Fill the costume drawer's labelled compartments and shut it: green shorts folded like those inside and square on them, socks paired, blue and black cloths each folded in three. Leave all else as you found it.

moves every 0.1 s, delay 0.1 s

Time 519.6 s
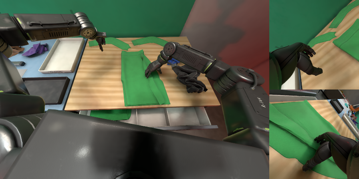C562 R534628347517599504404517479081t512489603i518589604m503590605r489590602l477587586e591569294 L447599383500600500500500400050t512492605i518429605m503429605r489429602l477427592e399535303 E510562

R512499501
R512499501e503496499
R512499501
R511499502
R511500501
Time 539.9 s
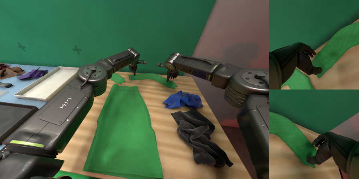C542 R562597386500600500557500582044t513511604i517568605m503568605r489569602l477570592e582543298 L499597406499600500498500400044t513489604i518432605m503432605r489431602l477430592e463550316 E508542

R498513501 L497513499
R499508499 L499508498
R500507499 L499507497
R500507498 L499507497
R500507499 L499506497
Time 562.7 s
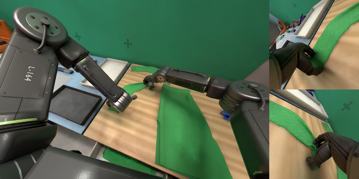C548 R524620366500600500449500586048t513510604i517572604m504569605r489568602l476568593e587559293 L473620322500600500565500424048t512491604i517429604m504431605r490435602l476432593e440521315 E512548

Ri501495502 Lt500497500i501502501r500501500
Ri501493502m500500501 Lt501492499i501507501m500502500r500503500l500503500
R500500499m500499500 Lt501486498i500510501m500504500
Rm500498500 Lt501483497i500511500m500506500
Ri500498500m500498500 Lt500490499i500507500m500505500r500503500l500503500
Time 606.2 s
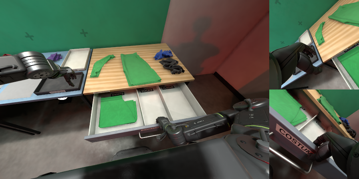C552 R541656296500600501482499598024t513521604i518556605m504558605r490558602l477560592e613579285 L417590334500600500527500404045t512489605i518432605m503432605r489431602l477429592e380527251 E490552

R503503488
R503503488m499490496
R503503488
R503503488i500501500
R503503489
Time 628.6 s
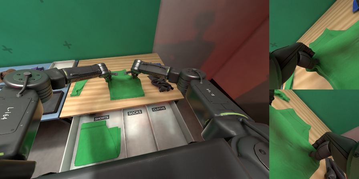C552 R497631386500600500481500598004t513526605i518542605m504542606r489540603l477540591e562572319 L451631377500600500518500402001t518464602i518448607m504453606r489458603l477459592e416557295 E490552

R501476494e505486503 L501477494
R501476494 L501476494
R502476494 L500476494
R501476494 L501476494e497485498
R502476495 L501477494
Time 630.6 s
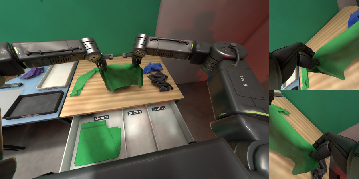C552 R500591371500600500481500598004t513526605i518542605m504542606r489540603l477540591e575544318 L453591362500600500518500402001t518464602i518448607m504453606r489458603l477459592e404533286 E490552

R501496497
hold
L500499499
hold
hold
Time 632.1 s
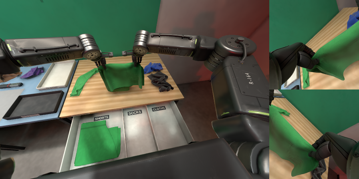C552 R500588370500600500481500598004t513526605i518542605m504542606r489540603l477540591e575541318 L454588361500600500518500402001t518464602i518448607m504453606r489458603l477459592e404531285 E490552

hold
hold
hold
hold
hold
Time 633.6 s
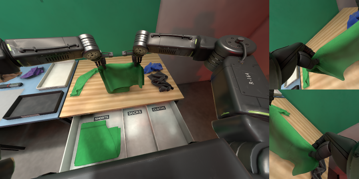C552 R500588370500600500481500598003t513526605i518542605m504542606r489540603l477540591e575541318 L454588361500600500518500402001t518464602i518448607m504453606r489458603l477459592e404531285 E490552

hold
hold
hold
hold
hold
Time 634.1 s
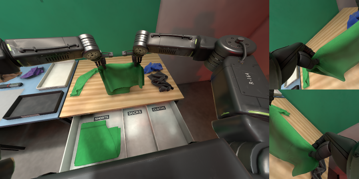C552 R500588370500600500481500598003t513526605i518542605m504542606r489540603l477540591e575541318 L454588361500600500518500402001t518464602i518448607m504453606r489458603l477459592e404531285 E490552

hold
hold
hold
hold
hold
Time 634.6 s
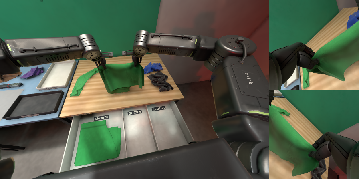C552 R500588370500600500481500598003t513526605i518542605m504542606r489540603l477540591e575541318 L454588361500600500518500402001t518464602i518448607m504453606r489458603l477459592e404531285 E490552

hold
hold
hold
hold
hold
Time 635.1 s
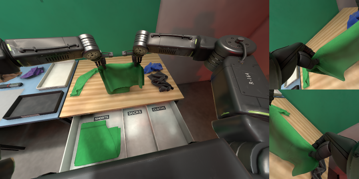C552 R500588370500600500481500598003t513526605i518542605m504542606r489540603l477540591e575541318 L454588361500600500518500402001t518464602i518448607m504453606r489458603l477459592e404531285 E490552

hold
hold
hold
hold
hold
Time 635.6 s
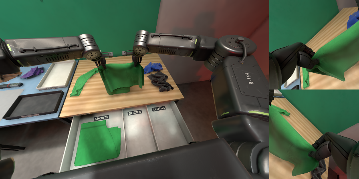C552 R500588370500600500481500598003t513526605i518542605m504542606r489540603l477540591e575541318 L454588361500600500518500402001t518464602i518448607m504453606r489458603l477459592e404531285 E490552

hold
hold
hold
hold
B499501500
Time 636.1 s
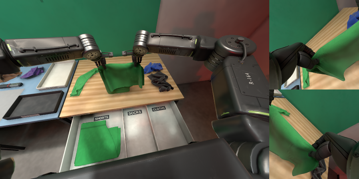C552 R500588370500600500481500598003t513526605i518542605m504542606r489540603l477540591e575541318 L454588361500600500518500402001t518464602i518448607m504453606r489458603l477459592e404531285 E490552

B495507500
B489517500
L497498496 B482528501
B476536501
B471543501
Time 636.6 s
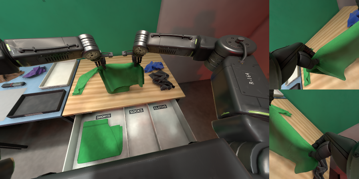C552 R499589369499600500481500598003t513526605i518542605m504542606r489540603l477540591e572541315 L453588360499600500518500402001t518464602i518448607m504453606r489458603l477459592e400531282 E490552

R499498497 B467549502
B465552502
B464553501
B464552501
B466550501
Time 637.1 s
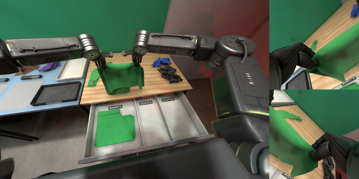C552 R500588370500600500481500598003t513526605i518542605m504542606r489540603l477540591e576541318 L454588361500600500518500402001t518464602i518448607m504453606r489458603l477459592e404531285 E490552

B470545502
B474539501
B479531501
B485523501
B492513500
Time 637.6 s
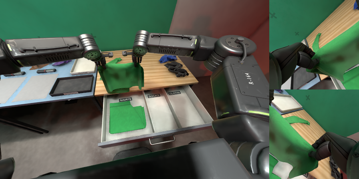C552 R500588370500600500481500598003t513526605i518542605m504542606r489540603l477540591e577541319 L454588361500600500518500402001t518464602i518448607m504453606r489458603l477459592e405532286 E490552

hold
hold
hold
hold
hold
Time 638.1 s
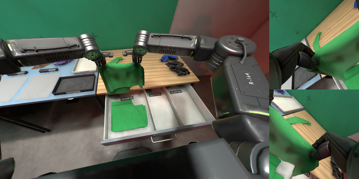C552 R500589370500600500481500598003t513526605i518542605m504542606r489540603l477540591e575541317 L454588361500600500518500402001t518464602i518448607m504453606r489458603l477459592e403531285 E490552

hold
hold
hold
hold
hold
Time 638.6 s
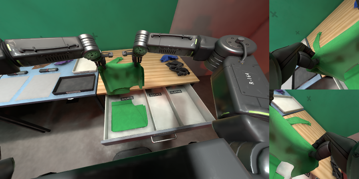C552 R500588370500600500481500598003t513526605i518542605m504542606r489540603l477540591e576541318 L454588361500600500518500402001t518464602i518448607m504453606r489458603l477459592e404531285 E490552

hold
hold
hold
R502504495e501496499 L502504496
R505509491e503494498 L505509492
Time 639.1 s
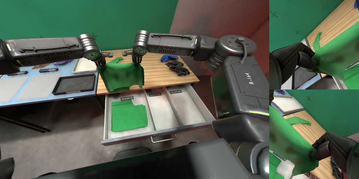C552 R500588370500600500481500598003t513526605i518542605m504542606r489540603l477540591e576541318 L454588361500600500518500402001t518464602i518448607m504453606r489458603l477459592e404531285 E490552

R506512488500501500500e505498498 L507513489
R507512488e507503498 L507513489
R507513488e505505499 L507513489
R507513489 L506513490500501500500
R504515492 L504515493
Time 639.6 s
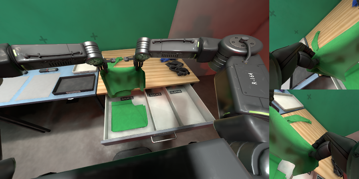C552 R502594366500600500482500598003t513526605i518542605m504542606r489540603l477540591e578540317 L456594357500600500518500402001t518464602i518448607m504453606r489458603l477459592e404533286 E490552

R502517495 L502517496
R500519498 L500519498
R500520499 L500519499
R500519499 L500520499
R501519499 L500519499
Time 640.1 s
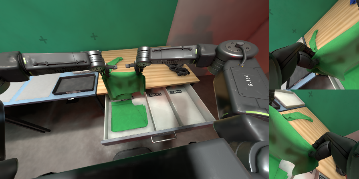C552 R503601364500600500482500598003t513526605i518542605m504542606r489540603l477540591e579544317 L457601356500600500517500402001t518464602i518448607m504453606r489458603l477459592e404537287 E490552

R500519498 L500519498
R500519498e496508502 L500519498e502509503
R500519498 L500519499e504508504
R500519499 L500519499
R500520499 L500519499
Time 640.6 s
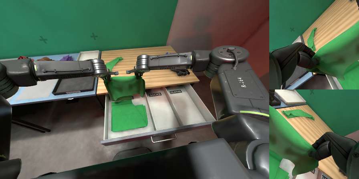C552 R504611364500600500482500598003t513526605i518542605m504542606r489540603l477540591e578549317 L457611356500600500517500402001t518464602i518448607m504453606r489458603l477459592e404542288 E490552

R501519499 L500519499
R501519499 L500519499
R500518499 L500518498
R500512499 L500512498
hold
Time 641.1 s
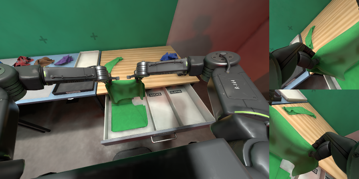C552 R504620364500600500482500598003t513526605i518542605m504542606r489540603l477540591e577554318 L457620356500600500517500402001t518464602i518448607m504453606r489458603l477459592e405547289 E490552

hold
L500499499
hold
hold
hold
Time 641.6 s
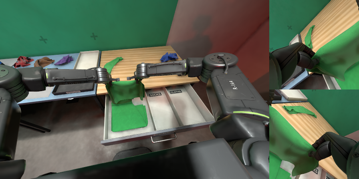C552 R504622364500600500482500598003t513526605i518542605m504542606r489540603l477540591e577555318 L457622356500600500517500402001t518464602i518448607m504453606r489458603l477459592e405548290 E490552

R500499499
L500499500
hold
R500499499
hold
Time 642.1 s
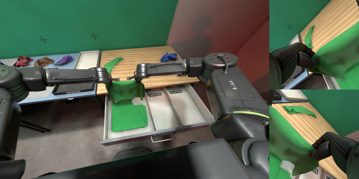C552 R504622364500600500482500598003t513526605i518542605m504542606r489540603l477540591e577555318 L457622356500600500517500402001t518464602i518448607m504453606r489458603l477459592e406548290 E490552

hold
hold
E507502
E523507
E539512
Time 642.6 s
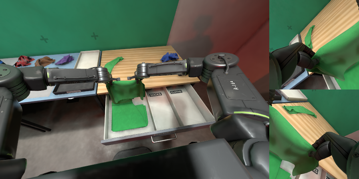C552 R504622364500600500483500598004t513526605i518542605m504542606r489540603l477540591e577555318 L458622357500600500517500401001t518464602i518448607m504453606r489458603l477459592e406548290 E490552

E541513
hold
hold
hold
hold
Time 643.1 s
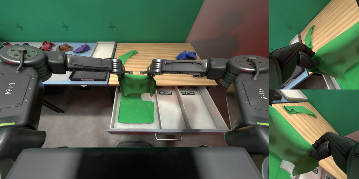C555 R526621363500600500499500600004t513526605i518542605m504542606r489540603l477540591e591554305 L479621363500600500500500400001t518464602i518448607m504453606r489458603l477459592e417548306 E500555

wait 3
R500499502 L499499502
R499499505 L499499504
R499499507 L499499506
R499499507 L499499507
R499498507 L499499507
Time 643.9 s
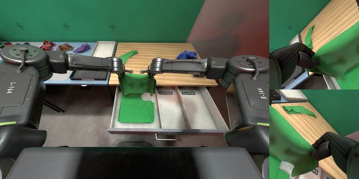C555 R526621365500600500499500600003t513526605i518542605m504542606r489540603l477540591e590554305 L479621364500600500500500400001t518464602i518448607m504453606r489458603l477459592e417548306 E500555

R499498507 L499499507
R500499506 L499499507
R500499506 L500499506
R500500504 L500500504
R500502501 L500502501e503500501
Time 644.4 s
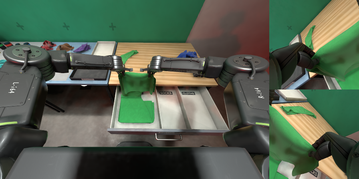C555 R526621368500600500499500600004t513526605i518542605m504542606r489540603l477540591e588554306 L479621368500600500500500400001t518464602i518448607m504453606r489458603l477459592e419548307 E500555

R500504499 L500503499e503499501
R500504497 L500504498
R500504497 L500504497
R499504497 L499504497
R499503494 L499503494
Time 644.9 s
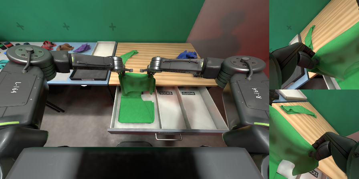C555 R526623368500600500499500600004t513526605i518542605m504542606r489540603l477540591e588556306 L479623368500600500500500400001t518464602i518448607m504453606r489458603l477459592e420549307 E500555

R500502491 L499502491
R500502489 L500502489
R500502488 L500502488
R500502488 L500502488
R500501488 L500502488
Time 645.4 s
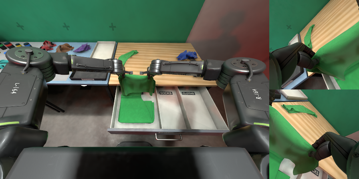C555 R526625366500600500499500600004t513526605i518542605m504542606r489540603l477540591e589557305 L479625366500600500500500400001t518464602i518448607m504453606r489458603l477459592e418550307 E500555

R500501488 L500501488
R500501488 L500501488
R500502488 L500502488
R500502488 L499502488
R500504488 L499504488
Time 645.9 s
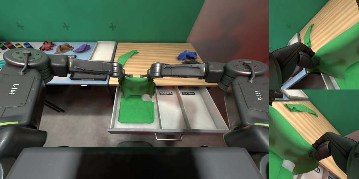C555 R526626360500600500499500600004t513526605i518542605m504542606r489540603l477540591e591558304 L479626360500600500500500400001t518464602i518448607m504453606r489458603l477459592e416550306 E500555

R500506488 L500506487
R500507487 L500508487
R500508487 L500508487e500503500
R500508487 L500508487e500502500
R500508487 L500508487
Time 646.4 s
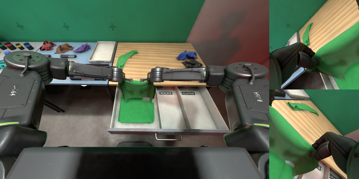C555 R526629355500600500499500600004t513526605i518542605m504542606r489540603l477540591e592560303 L479629355500600500500500400001t518464602i518448607m504453606r489458603l477459592e415552305 E500555

R500508487 L500508487
R500508487 L499508487
R500508488 L499508488
R500508488e499503500 L500509489
R500509489 L500509489
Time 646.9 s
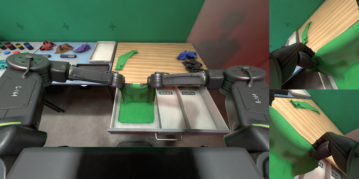C555 R526633350500600500499500600004t513526605i518542605m504542606r489540603l477540591e593562302 L479633350500600500500500400001t518464602i518448607m504453606r489458603l477459592e414554305 E500555

R500509489 L500509489
R500509489 L499508489
R500508489 L500508489
R500508490 L500508490
R499508490 L500509490
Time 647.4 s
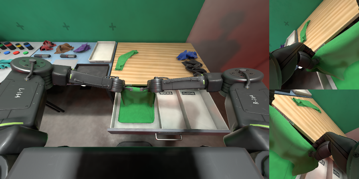C555 R526637345500600500499500600003t513526605i518542605m504542606r489540603l477540591e594564301 L479637345500600500500500400001t518464602i518448607m504453606r489458603l477459592e414557304 E500555

R499509489 L500509490
R499508490 L500508490
R500505493 L500505493
hold
hold
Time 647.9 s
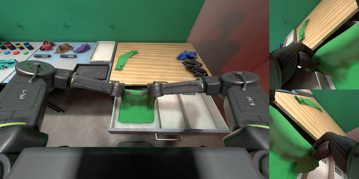C555 R526641341500600500499500600003t513526605i518542605m504542606r489540603l477540591e594567301 L479641341500600500500500400001t518464602i518448607m504453606r489458603l477459592e414560304 E500555

hold
hold
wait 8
E500499
E500487
E500464
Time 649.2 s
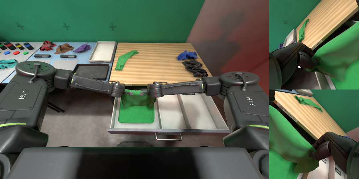C555 R526641341500600500499500600004t513526605i518542605m504542606r489540603l477540591e594567300 L479642341500600500500500400001t518464602i518448607m504453606r489458603l477459592e414560304 E500555

E500444
E500441
E500459
hold
hold
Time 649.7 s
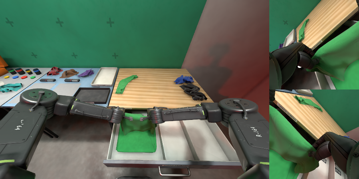C541 R526646338500600500499500600004t513526605i518542605m504542606r489540603l477540591e594572297 L479646338500600500500500400001t518464602i518448607m504453606r489458603l477459592e414565301 E500541

hold
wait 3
R500496501 L500497500e501496501
R500494503 L500494502e503494502
R500492504 L500492504
R500492504 L499492505
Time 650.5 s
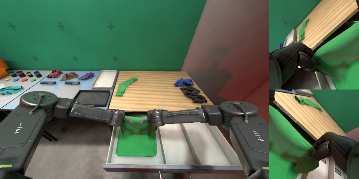C540 R526646339500600500499500600004t513526605i518542605m504542606r489540603l477540591e594572297 L479646338500600500500500400001t518464602i518448607m504453606r489458603l477459592e414565301 E500540

R500491504 L499491505
R500491504501501500500 L499491504501500500500
R500493504504500500500 L500494503504500500500
R500496503508500500500 L500496503508500500500
R500498502510500500500 L500498502510499500500
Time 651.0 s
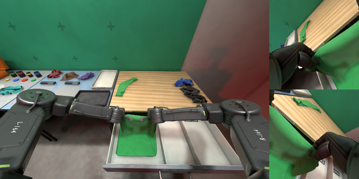C540 R526642341500600502500498600004t513526605i518542605m504542606r489540603l477540591e594570297 L479643341500600501500501400001t518464602i518448607m504453606r489458603l477459592e414562301 E500540

R500499502511500500500e500505499 L500498502511499500500
R500499502511500500500 L500498502512500500500
R500498502511500500500 L500499502512500500500
R500498501511500500500i496475486 L500499502511500500500e502507500
R500498501511500500500 L500499502511500500500
